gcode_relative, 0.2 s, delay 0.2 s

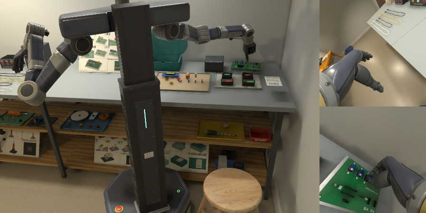R 289 -834 854, -12 -8 -99, 79 -62 -5, 0, tips 15 36 124, 16 56 125, 7 45 63, -10 43 56, -22 41 51. L 272 471 1027, 0 0 -100, -58 -82 0, 96, tips 15 12 123, 21 -106 124, 4 -106 125, -13 -107 122, -28 -104 102. Base. Camera -1222 242 1545, 83 -25 -50, -32 -95 -6

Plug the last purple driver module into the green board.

T1 G91 G1 X0.1 Y0.7 Z-6.2 A0.0 B0.0 C0.0 S0.3
T1 M100 (index) -0.4 1.4 0.7
T2 G91 G1 X-0.1 Y0.3 Z-0.1
